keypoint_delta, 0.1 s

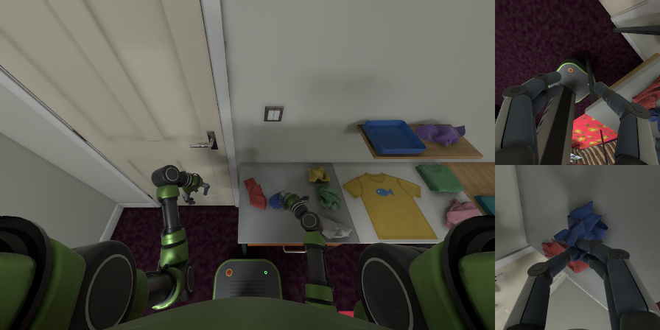R 178 801 342, -20 85 49, 35 53 -77, 0, tips 0 -6 146, 12 7 146, -12 7 147. L -237 744 332, 1 100 -9, 82 4 57, 49, tips 0 34 145, 12 -32 146, -12 -32 146. Base. Head 0 55. Camera 1698, 0 82 57, 100 0 0

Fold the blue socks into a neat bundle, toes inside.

R500472500t500531479i500477488m500474485 L500472500496499497503499503t500500500i500500500m500500500 B500500500
